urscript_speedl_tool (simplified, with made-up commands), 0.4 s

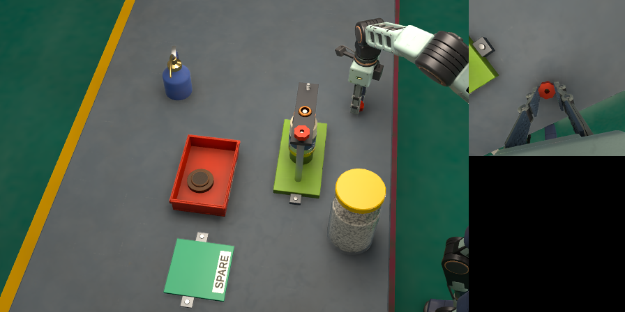R 317 1387 1210, 0 100 -1, 42 0 91, 34. Camera 1416, -3 80 59, 100 4 0

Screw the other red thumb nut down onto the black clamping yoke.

speedl(in_tool([0.000, 0.000, -0.037, 0.00, 0.00, 0.00]), a=5)
rq_move(208)
